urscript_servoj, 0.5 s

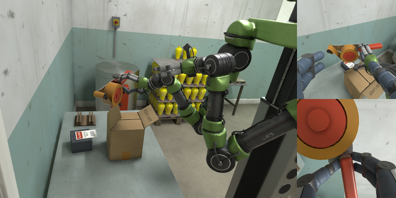R joints 5 7 138 -18 -97 3, 596 -342 425, 93 -38 -1, 6 13 99, 15, tips 0 -16 144, 12 16 146, -12 17 146. L joints -35 31 141 43 -101 94, 465 -138 559, 76 -56 -33, -61 -79 -6, 82, tips 0 50 145, 12 -49 147, -12 -49 146. Torso joints 586. Base. Camera 740 612 785, -27 -87 -41, -96 25 11
servoj([0.0867, 0.1245, 2.4035, -0.3180, -1.6949, 0.0523]) # right
rq_move(224) # right
set_thumb([0.000, -0.016, 0.144]) # right
set_index([0.012, 0.016, 0.146]) # right
set_middle([-0.012, 0.017, 0.146]) # right
servoj([-0.6022, 0.5326, 2.4635, 0.7478, -1.7569, 1.6404]) # left
rq_move(89) # left
set_thumb([0.000, 0.050, 0.145]) # left
set_index([0.012, -0.049, 0.147]) # left
set_middle([-0.012, -0.049, 0.146]) # left
set_torso([0.586])
set_base([0.000, 0.000, 0.0000])

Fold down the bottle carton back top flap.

servoj([0.5677, 0.2747, 2.3350, 0.1595, -1.8581, -0.3168]) # right
rq_move(254) # right
set_thumb([0.000, 0.013, 0.128]) # right
set_index([0.012, -0.009, 0.134]) # right
set_middle([-0.012, -0.008, 0.134]) # right
servoj([-0.8075, 0.4143, 2.3388, 0.5378, -1.8368, 1.4487]) # left
rq_move(88) # left
set_index([0.012, -0.049, 0.146]) # left
set_base([0.000, 0.000, 0.0003])
